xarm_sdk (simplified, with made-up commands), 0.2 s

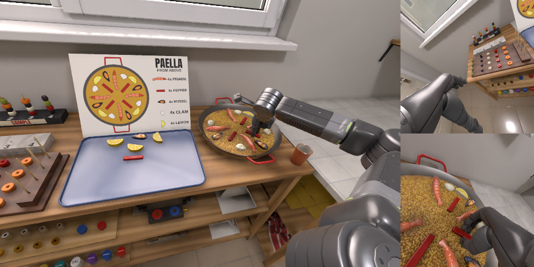R 401 -614 40, 0 0 -100, 35 -94 0, 15, tips 15 30 124, 24 60 126, 7 60 126, -10 42 56, -22 42 51. L 443 399 241, 0 0 -100, -100 0 0, 96, tips 15 12 123, 21 -106 124, 4 -106 125, -13 -107 122, -28 -104 102. Base. Head -39 34. Camera 138 -56 481, 56 -52 -65, -62 -78 10
right.set_servo_cartesian([401.5, -614.3, 40.2, 179.9, 0.1, 20.7])
right.set_gripper_position(136)
right.move_thumb(14.8, 29.8, 124.5)
right.move_index(23.9, 60.0, 125.7)
right.move_middle(6.6, 60.3, 125.7)
right.move_ring(-10.4, 42.4, 55.8)
right.move_little(-22.2, 41.9, 50.7)
left.set_servo_cartesian([442.9, 399.3, 240.8, 179.9, -0.1, -90.0])
left.set_gripper_position(850)
left.move_thumb(15.1, 12.0, 123.1)
left.move_index(21.1, -105.7, 124.2)
left.move_middle(4.0, -106.2, 125.3)
left.move_ring(-12.5, -106.9, 121.5)
left.move_little(-28.1, -104.4, 102.2)
base.move(0.0, 0.0, 0.0)
head.move(-38.8, 33.6)

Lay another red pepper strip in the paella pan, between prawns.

right.set_servo_cartesian([401.4, -614.4, 40.3, 179.9, 0.1, 20.7])
right.set_gripper_position(229)
right.move_thumb(14.8, 25.2, 124.5)
right.move_index(23.9, 66.1, 125.7)
right.move_middle(6.6, 66.3, 125.7)
right.move_ring(-9.4, 39.4, 58.8)
right.move_little(-22.2, 40.9, 51.7)
left.set_servo_cartesian([442.8, 399.2, 240.9, 179.9, -0.1, -90.0])
base.move(-0.2, -0.1, 0.0)
head.move(-38.7, 33.6)
